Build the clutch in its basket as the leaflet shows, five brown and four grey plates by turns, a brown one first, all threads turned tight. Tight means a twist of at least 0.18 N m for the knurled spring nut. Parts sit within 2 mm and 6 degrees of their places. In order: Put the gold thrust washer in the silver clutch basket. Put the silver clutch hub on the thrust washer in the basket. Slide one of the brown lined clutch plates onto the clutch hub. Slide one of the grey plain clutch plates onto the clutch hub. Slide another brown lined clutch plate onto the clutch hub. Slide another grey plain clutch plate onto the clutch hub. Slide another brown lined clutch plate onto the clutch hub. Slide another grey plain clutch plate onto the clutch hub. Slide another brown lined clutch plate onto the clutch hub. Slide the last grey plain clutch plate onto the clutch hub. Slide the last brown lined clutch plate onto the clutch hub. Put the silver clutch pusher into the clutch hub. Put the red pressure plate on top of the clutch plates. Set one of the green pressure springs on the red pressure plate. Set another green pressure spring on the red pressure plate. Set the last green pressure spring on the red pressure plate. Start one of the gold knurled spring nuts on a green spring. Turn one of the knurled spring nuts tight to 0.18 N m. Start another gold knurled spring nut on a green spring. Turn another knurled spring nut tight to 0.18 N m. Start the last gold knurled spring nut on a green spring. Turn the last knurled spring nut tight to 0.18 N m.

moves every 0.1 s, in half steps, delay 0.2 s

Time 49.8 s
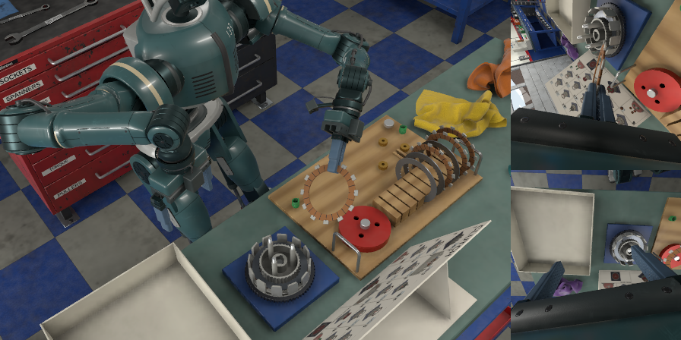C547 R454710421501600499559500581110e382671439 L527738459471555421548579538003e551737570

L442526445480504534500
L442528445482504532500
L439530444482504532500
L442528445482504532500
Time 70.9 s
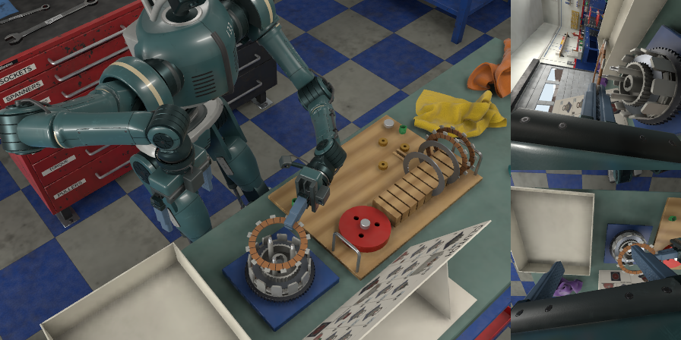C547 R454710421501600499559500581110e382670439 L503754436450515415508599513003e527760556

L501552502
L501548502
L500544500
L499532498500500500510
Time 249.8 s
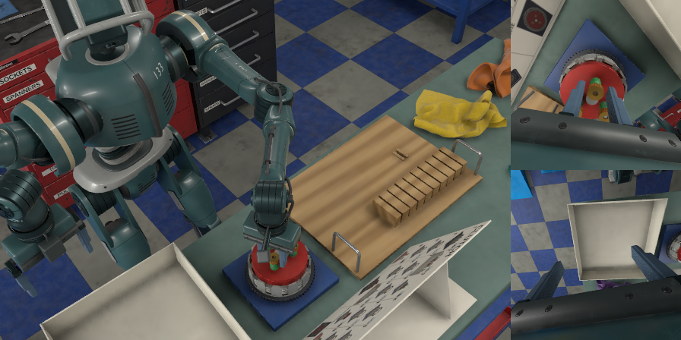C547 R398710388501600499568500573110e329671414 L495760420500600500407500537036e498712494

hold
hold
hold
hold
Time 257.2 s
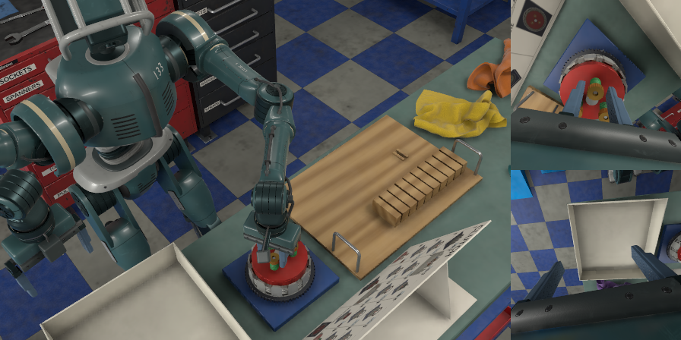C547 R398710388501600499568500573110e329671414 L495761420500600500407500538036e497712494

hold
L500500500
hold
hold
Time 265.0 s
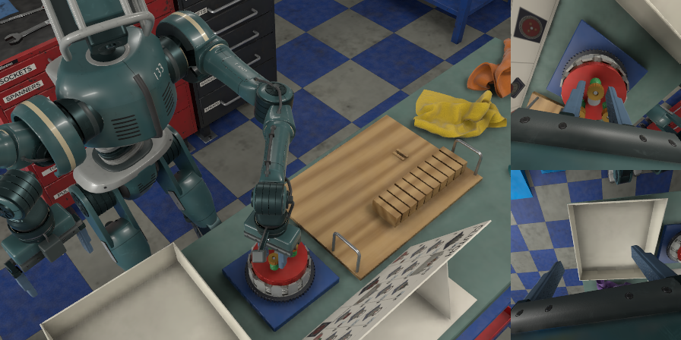C547 R398710388501600499568500573110e329671414 L495761420500600501414500551026e497712494

hold
L500500500500500500493
L500500500500500500504
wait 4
L500500500500546500500
L500500500500592500500
L500500500498610501500e504492501
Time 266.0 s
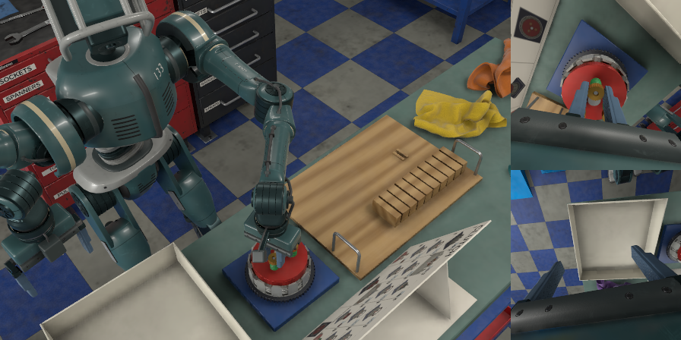C547 R398710388501600499568500573110e329671414 L495761420500600501421500561025e497712494

L500500500498610501500
L500500500500612500500
L500500500500612500500
L500500500500612500500
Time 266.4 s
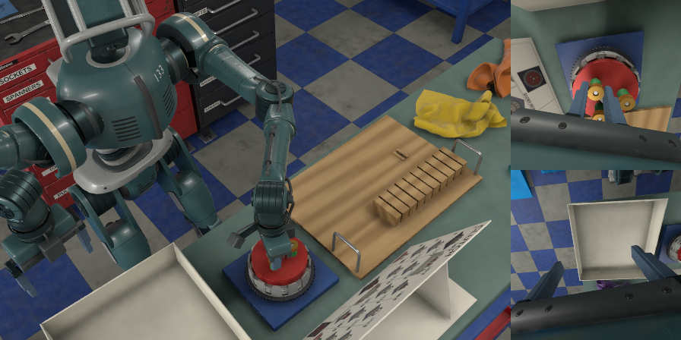C547 R398710388501600499568500573110e329672415 L495761420500600500490500600025e498711494

L500500500500610500500e501494502
L500500500500610500500
L500500500500612500500
L500500500498612501500
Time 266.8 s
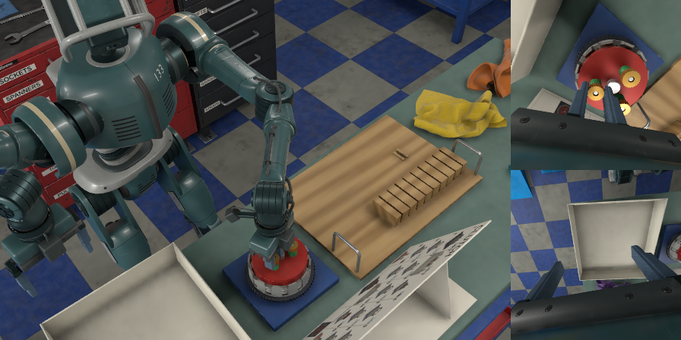C547 R398710388501600499568500573110e329672414 L495761420500600501566499575025e498710494

L499500498498612501500e502494501
L499500498500612500500
L499500498500610500500
L500500500500612500500
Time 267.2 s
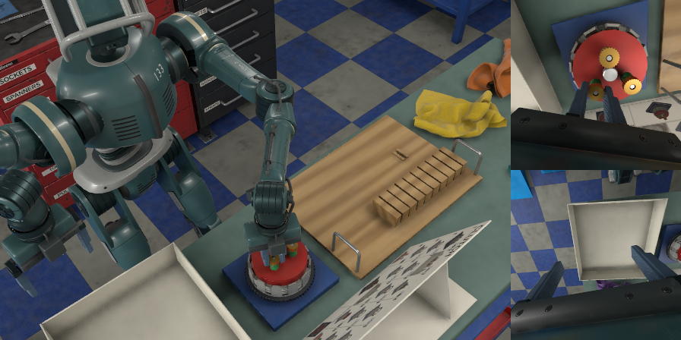C547 R398710388501600499568500573110e329672414 L495761420500600501600500503025e498710494

L500498500498612501500
L499498498500612500500e501494502
L498498499500612500500
L498498501500612500500
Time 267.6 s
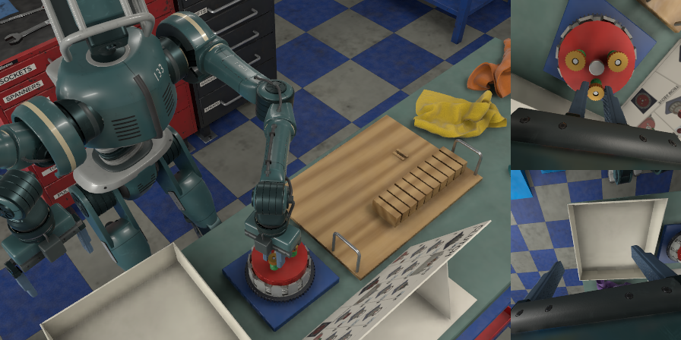C547 R398710388501600499568500573110e329672414 L495761420500600501562500422025e498710494

L500498500500612500500
L500498500500612500500e502494499
L500498500500612500500
L500498500500612500500
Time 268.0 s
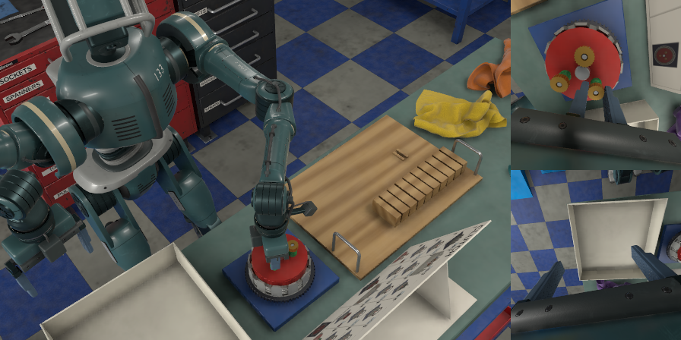C547 R398710388501600499568500573110e329672414 L495761420500600501496501400024e498710494

L500498500498614501500
Re502500499 L498500501498614501500e502494501
L500500500500606500500
L499500498500568500500
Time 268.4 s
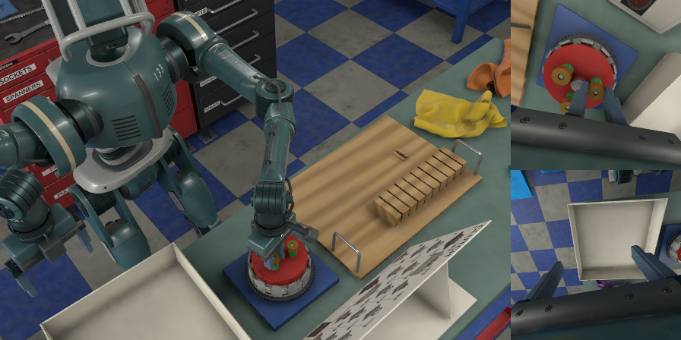C547 R398710388501600499568500573110e329672414 L495761420500600500424500435025e498709495

hold
hold
hold
L498500501500502500510
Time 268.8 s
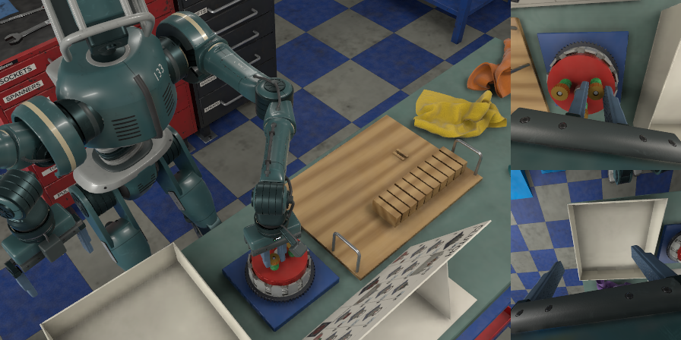C547 R398710388501600499568500573110e329672414 L495761420500600500409500459025e498709494

hold
L500500500500500500500
hold
hold
hold
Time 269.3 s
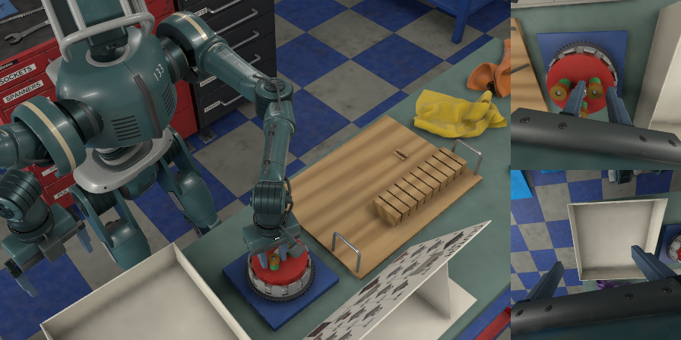C547 R398710388501600499568500573110e329672414 L495761420500600500408500460035e498709494

L500500500500500500484
hold
hold
L500500500
hold
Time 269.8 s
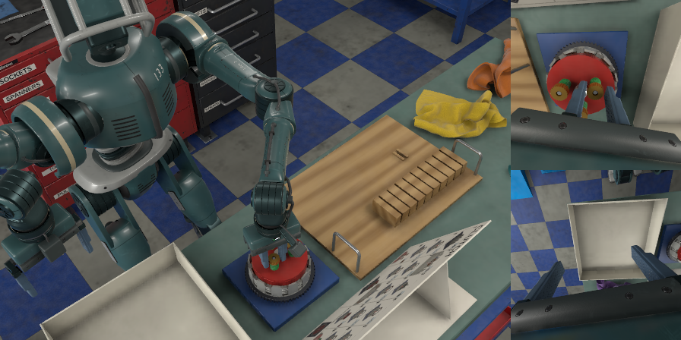C547 R398710388501600499568500573110e329672414 L495761420500600500408500460025e498709494

hold
L500500500500516500493
L500500500500544500504
L500500500500548500500
L500500500500526500500
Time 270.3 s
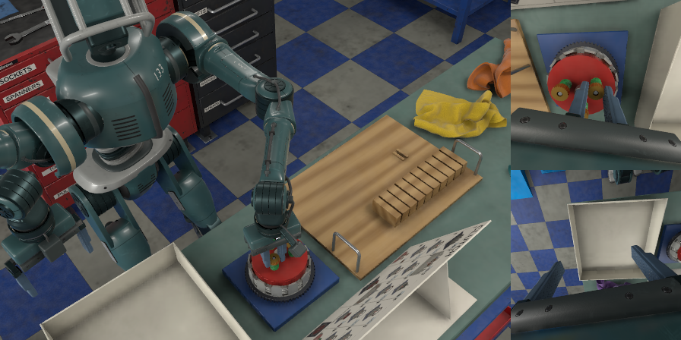C547 R398710388501600499568500573110e329672414 L495761420500600500405500468025e498709494

hold
hold
hold
L500500500500502500500
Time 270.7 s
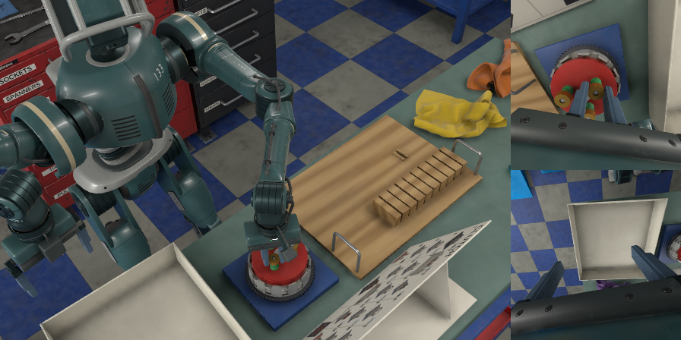C547 R398710388501600499568500573110e329672414 L495761420500600500401500484024e498709494

hold
hold
L500500500500502500511
hold
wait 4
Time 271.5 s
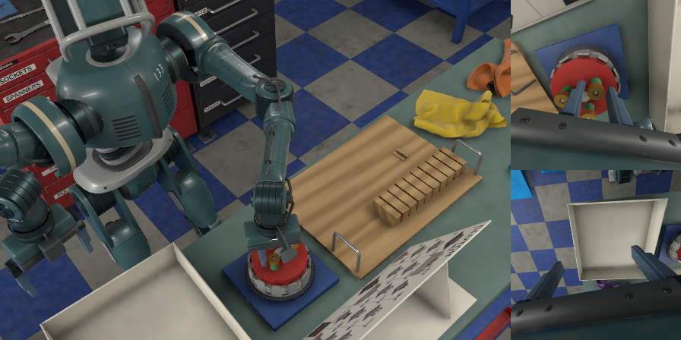C547 R398710388501600499568500573110e329672414 L495761420500600500401500485035e498709494

L498466501
L497430503500498500540
L489410511500488500540e505450509
L481410522500476500540e510450514
L477414531500468500540e514454519
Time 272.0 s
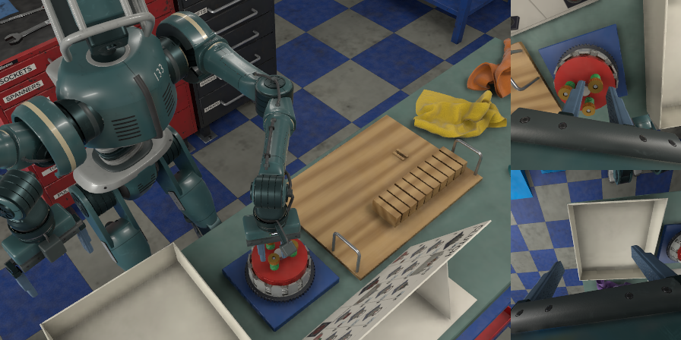C547 R398710388501600499568500573110e329671414 L494752420500600500401500483045e498703495

L472424535501464502540
L474434532501466502540
L478446527500474500534
L489470513502486499500
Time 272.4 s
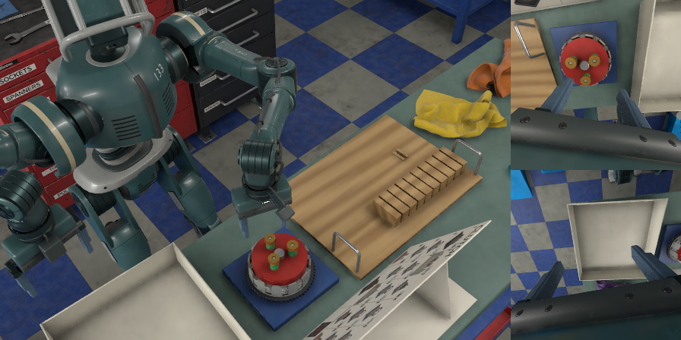C547 R398710388501600499568500573110e329672414 L489734427500600500408500460081e501695499

L497490503
hold
L500502500500500500500
hold
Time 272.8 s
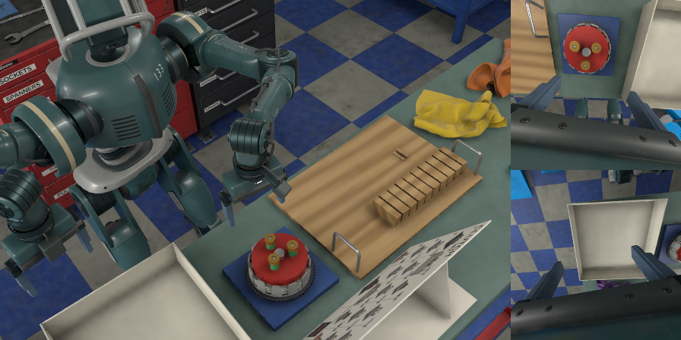C547 R398710388501600499568500573110e329672414 L487728429500600500412500452110e501693500

hold
hold
hold
hold
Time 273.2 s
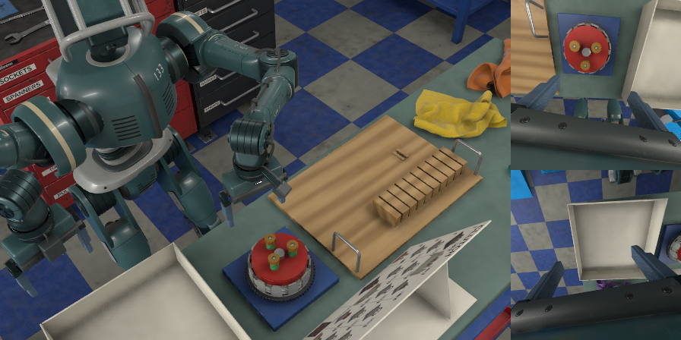C547 R398710388501600499568500573110e329672414 L487728429500600500412500452110e501693500

hold
hold
hold
hold
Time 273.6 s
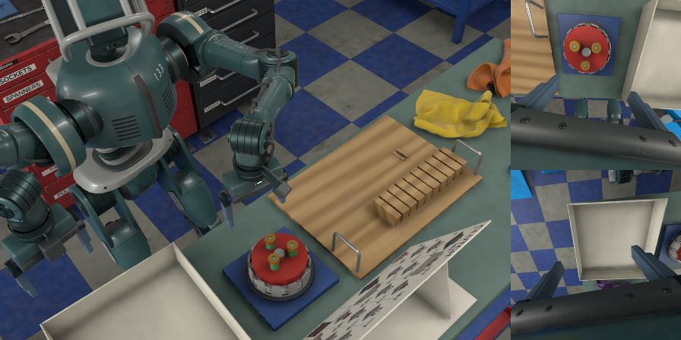C547 R398710388501600499568500573110e329672414 L487728429500600500412500452110e501693500

hold
hold
hold
hold
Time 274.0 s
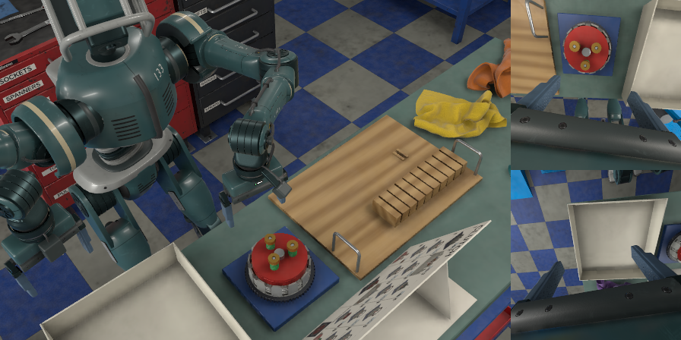C547 R398710388501600499568500573110e329672414 L487728429500600500412500452110e501693500

done
